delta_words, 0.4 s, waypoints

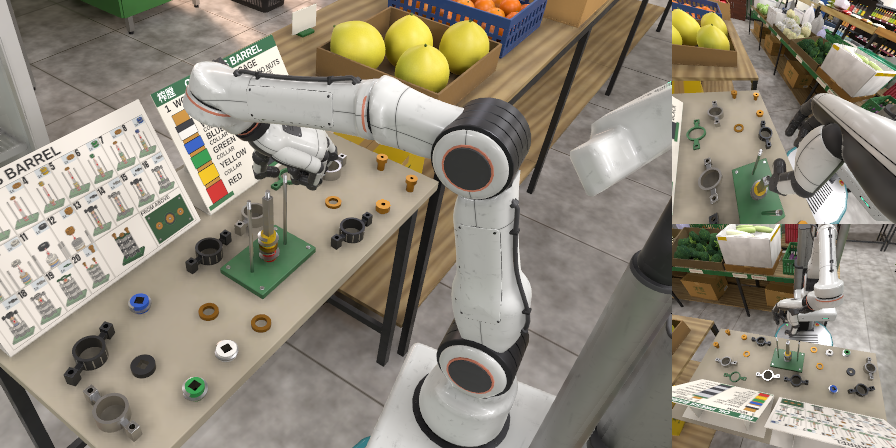R -41 721 932, -5 96 28, 98 -1 21, 31, tips 23 30 157, 23 103 159, 9 61 105, -14 57 94, -30 56 84. Base. Camera 959, 4 67 74, 100 -6 0

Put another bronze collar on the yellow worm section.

R right 72 down 48 away 15 tipnear 9 ccw 23 tipright 4 open 1t500500501i500501500m500500500l500500500 B500500500
